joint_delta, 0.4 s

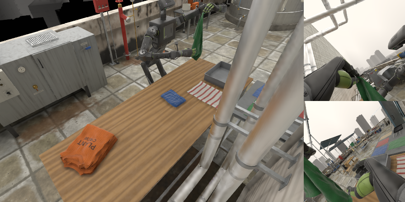R joints 52 57 -54 102 144 -29 7, 498 -98 337, -21 97 -15, 96 23 12, 49, tips 15 15 124, 21 79 126, 4 79 126, -13 79 122, -28 81 110. L joints 125 42 -114 66 32 86 101, 441 126 620, -29 -84 -46, 14 44 -89, 0, tips 14 -39 125, 22 -51 126, 4 -52 126, -12 -47 122, -28 -49 109. Torso joints 462. Base. Camera 1356 -1458 1113, -54 49 -68, 70 71 -4

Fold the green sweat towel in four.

R499500500500500501499500t500500500i500500500m500500500r500499500l500500500 L498497501496500505502500t505465483i496519491m501511494r500499500l500499500 B500500500
